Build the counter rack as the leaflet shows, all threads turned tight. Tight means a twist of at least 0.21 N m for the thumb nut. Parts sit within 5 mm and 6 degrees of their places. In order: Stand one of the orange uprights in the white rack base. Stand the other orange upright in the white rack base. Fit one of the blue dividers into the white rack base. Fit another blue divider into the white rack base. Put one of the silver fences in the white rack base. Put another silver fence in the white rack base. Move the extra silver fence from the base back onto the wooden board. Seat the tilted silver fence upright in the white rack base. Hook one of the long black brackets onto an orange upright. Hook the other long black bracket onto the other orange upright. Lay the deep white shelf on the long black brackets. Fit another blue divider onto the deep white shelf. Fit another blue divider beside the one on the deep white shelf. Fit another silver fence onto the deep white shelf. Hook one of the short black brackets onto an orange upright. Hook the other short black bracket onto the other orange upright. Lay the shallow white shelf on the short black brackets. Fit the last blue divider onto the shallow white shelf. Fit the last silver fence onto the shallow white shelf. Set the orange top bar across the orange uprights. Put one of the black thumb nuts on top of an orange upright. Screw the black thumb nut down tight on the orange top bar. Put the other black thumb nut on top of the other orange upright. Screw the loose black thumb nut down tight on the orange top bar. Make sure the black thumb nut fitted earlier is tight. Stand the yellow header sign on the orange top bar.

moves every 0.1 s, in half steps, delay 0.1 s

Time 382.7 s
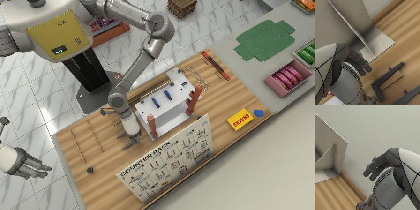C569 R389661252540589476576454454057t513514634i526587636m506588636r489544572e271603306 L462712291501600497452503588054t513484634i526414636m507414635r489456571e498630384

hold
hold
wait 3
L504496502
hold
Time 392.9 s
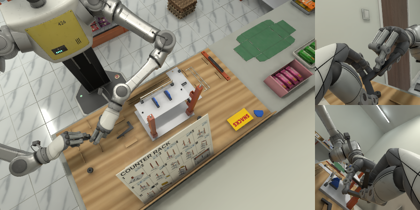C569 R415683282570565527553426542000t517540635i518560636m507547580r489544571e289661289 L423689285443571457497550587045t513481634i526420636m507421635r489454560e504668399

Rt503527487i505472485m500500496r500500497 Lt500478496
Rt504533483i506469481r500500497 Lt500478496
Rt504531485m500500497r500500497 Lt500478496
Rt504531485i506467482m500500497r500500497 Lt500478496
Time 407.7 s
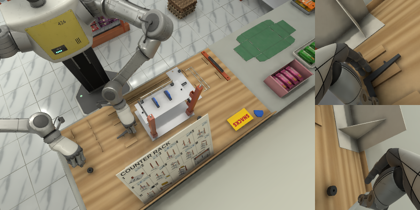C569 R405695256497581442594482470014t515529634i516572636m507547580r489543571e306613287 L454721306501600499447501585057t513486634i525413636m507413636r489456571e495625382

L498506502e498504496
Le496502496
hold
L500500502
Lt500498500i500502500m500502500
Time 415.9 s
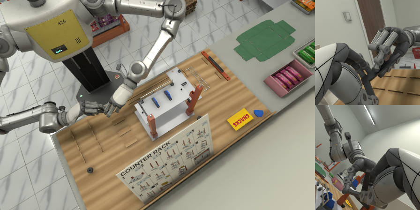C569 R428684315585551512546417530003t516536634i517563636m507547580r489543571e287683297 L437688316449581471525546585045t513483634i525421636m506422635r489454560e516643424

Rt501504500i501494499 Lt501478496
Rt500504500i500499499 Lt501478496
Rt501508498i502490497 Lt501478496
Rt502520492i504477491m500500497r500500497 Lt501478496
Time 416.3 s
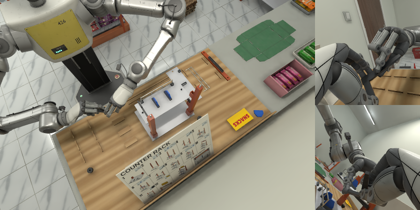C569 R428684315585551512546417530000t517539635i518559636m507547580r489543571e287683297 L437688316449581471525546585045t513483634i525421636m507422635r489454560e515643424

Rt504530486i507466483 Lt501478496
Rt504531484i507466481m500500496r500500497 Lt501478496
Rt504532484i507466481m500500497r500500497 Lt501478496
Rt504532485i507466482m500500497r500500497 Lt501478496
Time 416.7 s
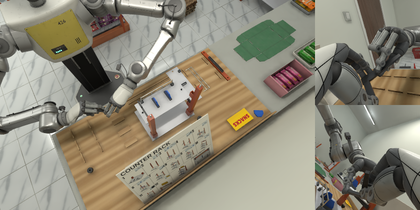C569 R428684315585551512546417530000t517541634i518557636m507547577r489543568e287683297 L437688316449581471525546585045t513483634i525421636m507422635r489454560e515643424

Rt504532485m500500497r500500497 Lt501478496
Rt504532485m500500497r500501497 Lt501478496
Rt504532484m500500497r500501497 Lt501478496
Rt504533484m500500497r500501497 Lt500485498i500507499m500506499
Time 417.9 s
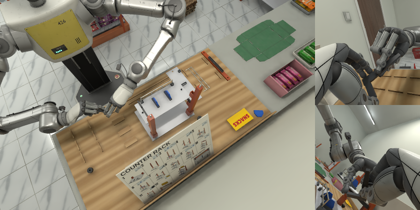C569 R428684315585551512546417530000t517541634i518556636m507548568r489547560e287683297 L437687316449581471524546585051t513486634i526419636m507419635r489454560e516643424

Rt504532485 Lt500499500r500503507
Rt504532485 Lr500501506
Rt504532485 Lr500500504
Rt504532485 Lt500499500r500499503
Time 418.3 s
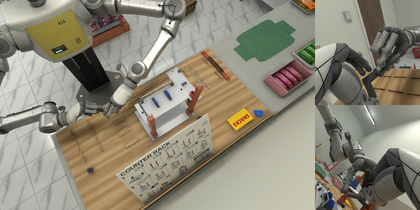C569 R428684315585551512546417530000t517541634i518556636m507548568r489547560e287683297 L438687316449581471525546585058t512487634i526413636m507412635r489457568e515643424

Rt504532485
Rt504532485 Lr500500501
Rt504532485 L502492502500500498500
Rt504532485 L513472510501496494500
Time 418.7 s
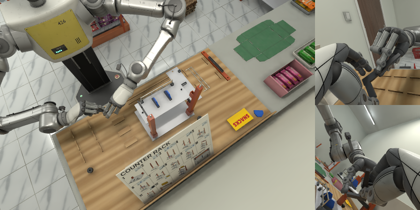C569 R428684315585551512546417530000t517541634i518556636m507548568r489547560e287683297 L438687316449581471525546585058t513486634i526413636m507412635r489456571e515643424

Rt504532485 L524450515501492490500
Rt504532485 L530430518502488482500
Rt504532485 L534414516505484474500
Rt504532485 L537402514505482470500
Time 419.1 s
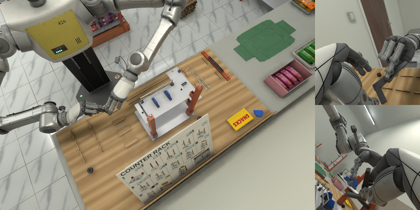C569 R428684315585551512546417530000t517541634i518556636m507548568r489547560e287683297 L442679318457585469523543587058t513486634i526413636m507412635r489457571e515628428

R498490502t504532485 L537396512508480469500e444330528
R498468502496502502500t504532485 L539396512508478469500e434342533
R504442504492502503500t504532485 L539398512508478467500e424354532
R515420512485504506500t504532485 L539396510506478466500e418368531
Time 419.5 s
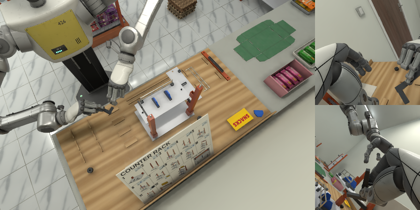C569 R428680315585552511547417531000t517541634i518556636m507548568r489547560e287684298 L453656321483593469518534592058t513486634i526413636m507412635r489457571e505594435

R530408516479508510500t504532485 L539398510506478466500e420390529
R550410522475510511500t504532485 L537404510508480469500e435420525
R567418530473510511500t504532485 L535412510507482473500e458452519
R579428535473510511500t504532485 L533418510504488478500e482482518
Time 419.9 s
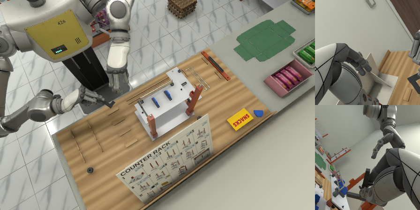C569 R434664317581558500554425539000t517541634i518556636m507548568r489547560e301687295 L461637323506596471511528595058t513486634i526413636m507412635r489457571e490572442

R586436538473510511500t504532485 L537416510504492486500e502502518
R590442540473510511500t504532485 L541412511e516518518
R592450541473510511500t504532485 L541412513e512516515
R594458543473510511500t504532485 L537424512e502504514
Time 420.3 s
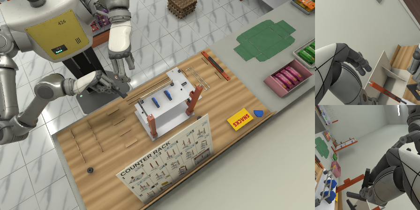C569 R454649325574564480564441550000t517541634i518556636m507548568r489547560e331679289 L471617325516595474508525597058t513486634i526413636m507412635r489457571e489572447

R596464543473510511500t504532485 L529436509
R596472543473510511500t504532485 L523454507
R598482541473508511500t504532485 L515468506
R600494542473508511500t504532485 L506484503
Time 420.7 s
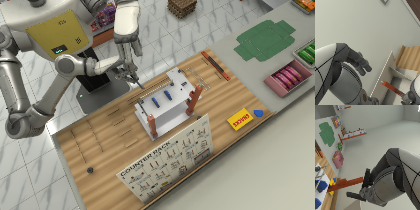C569 R475643332567564462572457555000t517541634i518556636m507548568r489547560e358664292 L477606327517595475508524597058t513486634i526413636m507412635r489457571e490572451

R602502542473510511500t504532485
R600512544473510511500t504532485
R598522541473508511500t504532485
R598528539473508511500t504532485
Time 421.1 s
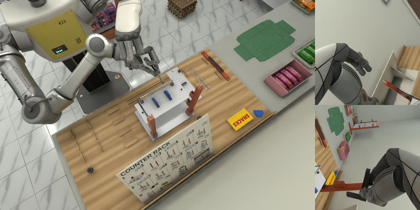C569 R496644340557561446579475556000t517541634i518556636m507548568r489547560e381652302 L478605327517595475508524597058t513486634i526413636m507412635r489457571e490572451

R597532535473508509500t504532485
R593534529473508509500t504532485 L496496502
R585536518475506509500t504532485e558468575
R568534502481504508500t504532485e542458557
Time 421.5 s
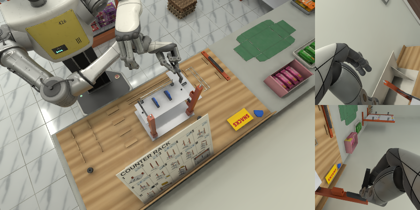C569 R517650346549554431584492553000t517541634i518556636m507548568r489547560e398645319 L478604327517595475508524597058t513486634i526413636m507412635r489457571e489572451

R550530488485504504500t504532485e526454539
R529522477t504532485e510464517
R513514477t504532485e500478502
R504506484t504532485e500492500
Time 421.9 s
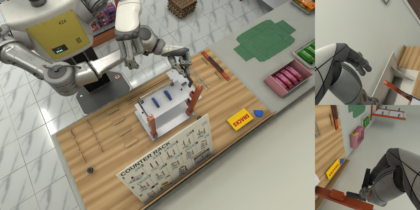C569 R526656345545549425586500551000t517541634i518556636m507548568r489547560e405636328 L478604327517595475508525597058t513486634i526413636m507412635r489457571e489572450

Rt504532485e502500502
R498500500t504532485
Rt504532485
R496498500t504532485
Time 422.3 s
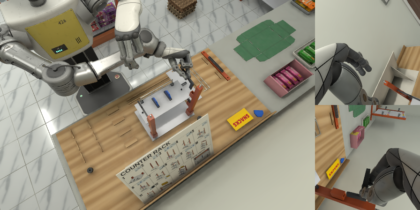C569 R527657343545549426586499552000t517541634i518556636m507548568r489547560e405635328 L478604327517595474508525597058t513486634i526413636m507412635r489457571e490572451

Rt504532485
Rt504532485 L494498499
Rt504532485 L494498499
Rt504532485 L494498499
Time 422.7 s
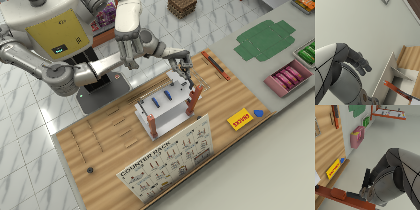C569 R527657343545549426586499552000t517541634i518556636m507548568r489547560e404635327 L478604327517595475508525597058t513486634i526413636m507412635r489457571e489572451

Rt504532485
Rt504532485
Rt504532485
R499498494502496496500t504532485
R502500482505492493500t504532485
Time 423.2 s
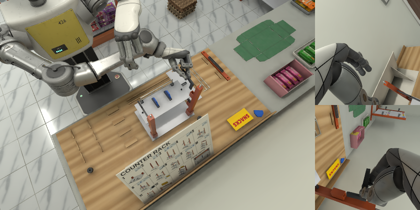C569 R527657343546549426585499552000t517541634i518556636m507548568r489547560e404635327 L478604327517595475508525597058t513486634i526413636m507412635r489457571e489571450

R503502474505490491500t504532485
R503500474505490489500t504532485
R502500484t504532485
Rt504532485
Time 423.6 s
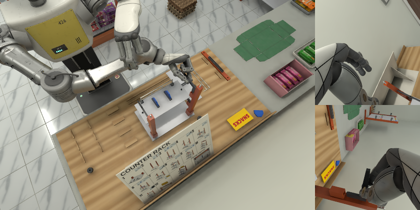C569 R529658338554549431581491557000t517541634i518556636m507548568r489547560e402639323 L478605326517595475508524597058t513486634i526413636m507412635r489457571e489571450

R498496502500498498500t504532485
Rt504532485
Rt504532485
Rt504532485
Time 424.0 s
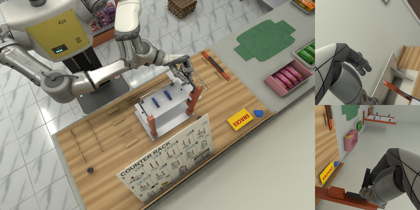C569 R529658338555549432581490558000t517541634i518556636m507548568r489547560e401640322 L478604327517595474508525597058t513486634i526413636m507412635r489457571e489571450

Rt504532485
R494498501t504532485
R492496499t504532485
Rt504532485
Rt504532485
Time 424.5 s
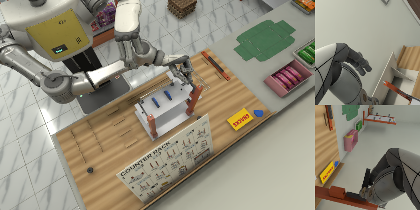C569 R529658338555549432581490558000t517541634i518556636m507548568r489547560e401640322 L478604327517595474508525597058t513486634i526413636m507412635r489457571e489571450

R496498502t504532485
Rt504532485
Rt504532485
R498502502t504532485
R500506502t504532485
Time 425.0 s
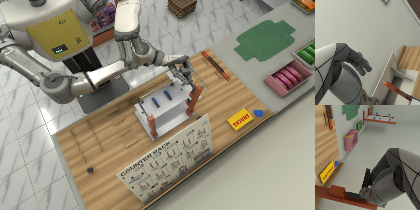C569 R528658337555549432581490558000t517541634i518556636m507548568r489547560e400640321 L478604327517595474508525597058t513486634i526413636m507412635r489457571e489571450

R500508502t504532485
R498508502t504532485
R496508502t504532485
R496508502t504532485
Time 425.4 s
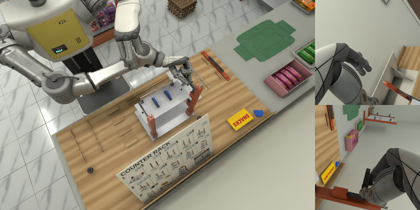C569 R529660338555549432581490558000t517541634i518556636m507548568r489547560e401641322 L478604327517595474508525597058t513486634i526413636m507412635r489457571e489571450

R496508502t504532485
R498508500t504532485
R498508502t504532485
R496508502t504532485
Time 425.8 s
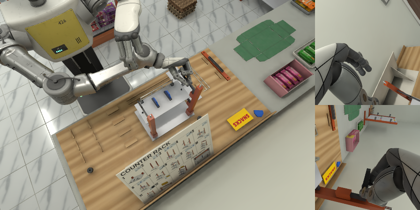C569 R529662337555549432581490558000t517541634i518556636m507548568r489547560e401643322 L478604327517595475508525597058t513486634i526413636m507412635r489457571e489571450

R496508502t504532485
R496506502t504532485
R498506502t504532485
R498508502t504532485
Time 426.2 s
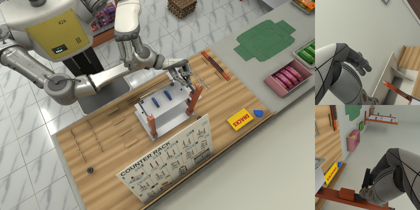C569 R529664338555549432581490558000t517541634i518556636m507548568r489547560e401645322 L478604327517595475508525597058t513486634i526413636m507412635r489457571e489571450

R496508502t504532485
R496508500t504532485
R496508500t504532485
R498508502t504532485
